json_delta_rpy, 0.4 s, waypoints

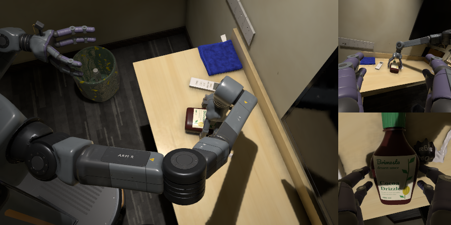R 540 -509 34, -6 13 -99, -92 -39 1, 124, tips 22 -71 176, 22 72 176, -22 72 176, -22 -72 176. L 431 -55 339, 37 -92 -7, -90 -38 23, 151, tips 22 88 176, 22 -88 176, -22 -88 176, -22 88 176. Camera -8 -625 1281, 37 20 -91, 49 -87 0

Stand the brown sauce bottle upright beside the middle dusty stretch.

{"right": {"position": {"x": 0.0, "y": -0.1, "z": 0.1}, "rotation": {"roll": 0.0, "pitch": -0.2, "yaw": 0.0}, "grip": 0.75, "thumb": {"thumb_x": 0.0, "thumb_y": 6.0, "thumb_z": 0.0}, "index": {"index_x": 0.0, "index_y": -8.7, "index_z": 0.1}, "middle": {"middle_x": 0.0, "middle_y": -8.7, "middle_z": 0.1}, "ring": {"ring_x": 0.0, "ring_y": 8.9, "ring_z": 0.1}}, "left": {"position": {"x": -0.1, "y": 0.4, "z": 0.1}}}
